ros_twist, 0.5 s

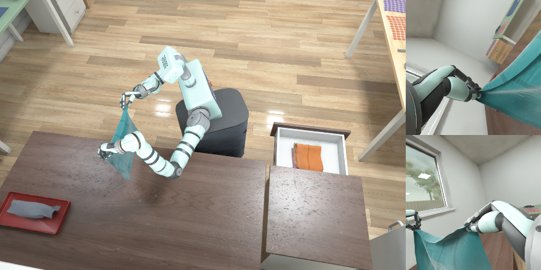R 478 131 1164, 52 81 -28, 82 -37 44, 0, tips 12 36 105, 21 40 105, 3 40 106. L 597 388 1166, 50 10 -86, -82 37 -44, 0, tips 12 -33 105, 19 -39 104, 5 -41 106. Base. Camera 269 1080 2284, -10 -52 -85, -97 26 -4

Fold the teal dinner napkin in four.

right_twist: {linear: {x: 0.000, y: 0.000, z: 0.000}, angular: {x: 0.00, y: 0.00, z: 0.00}}
right_gripper: {position: 0.000}
right_thumb: {thumb_x: 0.000, thumb_y: 0.000, thumb_z: 0.000}
right_index: {index_x: 0.000, index_y: 0.000, index_z: 0.000}
right_middle: {middle_x: 0.000, middle_y: 0.000, middle_z: 0.000}
left_twist: {linear: {x: 0.000, y: -0.002, z: 0.000}, angular: {x: 0.00, y: -0.01, z: -0.01}}
left_gripper: {position: 0.000}
left_thumb: {thumb_x: 0.000, thumb_y: 0.000, thumb_z: 0.000}
left_index: {index_x: 0.000, index_y: 0.000, index_z: 0.000}
left_middle: {middle_x: 0.000, middle_y: 0.000, middle_z: 0.000}
cmd_vel: {linear: {x: 0.000, y: 0.000}, angular: {z: 0.000}}
